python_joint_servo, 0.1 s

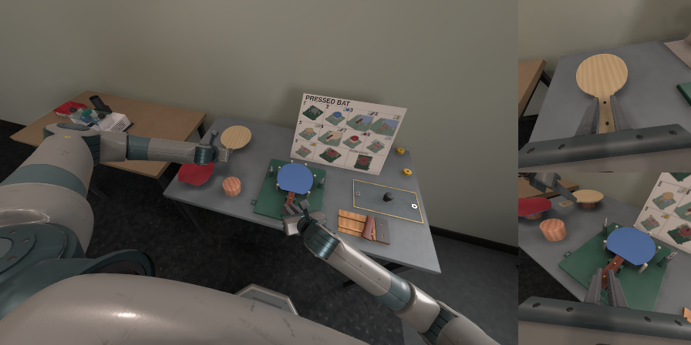R joints 21 27 -67 124 -3 -70 -133, 497 10 886, 64 38 -67, 50 -87 -1, 14. L joints 64 54 -102 96 7 -41 -88, 725 371 883, 76 0 -65, 0 -100 0, 27. Torso joints 842. Base. Camera 127 23 1565, 59 18 -79, 29 -96 0
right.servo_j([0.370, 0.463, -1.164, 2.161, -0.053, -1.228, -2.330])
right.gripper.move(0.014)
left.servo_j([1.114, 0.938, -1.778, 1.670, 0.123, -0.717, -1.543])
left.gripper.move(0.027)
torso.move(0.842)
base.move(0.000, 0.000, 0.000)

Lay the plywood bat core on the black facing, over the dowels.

right.servo_j([0.370, 0.462, -1.165, 2.161, -0.053, -1.229, -2.330])
right.gripper.move(0.019)
left.servo_j([1.156, 0.961, -1.783, 1.737, 0.165, -0.761, -1.569])
left.gripper.move(0.000)
